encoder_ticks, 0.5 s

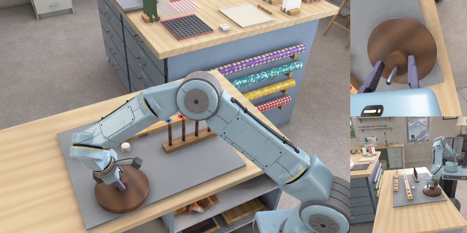R joints 34 53 28 79 -55 88 -32, 574 -200 65, -33 -4 -94, -12 99 0, 55. Torso joints 496. Base. Camera 458 428 882, -6 -75 -66, -100 9 -1
2434,2647,2363,2951,1423,3050,1686,55,496,0,0,2048

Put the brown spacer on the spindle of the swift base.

2433,2620,2364,2945,1427,3084,1661,59,496,0,0,2048
